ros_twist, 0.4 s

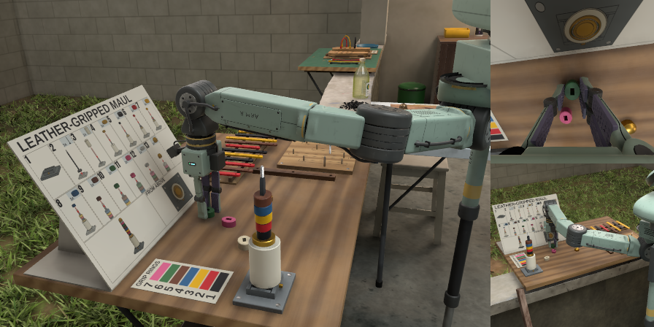R 828 97 26, 0 1 -100, -45 -89 0, 25. Base. Camera 735 983 492, 0 -92 -38, -100 1 -4

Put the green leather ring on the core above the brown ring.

twist: {linear: {x: -0.034, y: 0.076, z: 0.154}, angular: {x: -0.02, y: 0.00, z: 0.49}}
gripper: {position: 0.015}
cmd_vel: {linear: {x: 0.000, y: 0.000}, angular: {z: 0.000}}
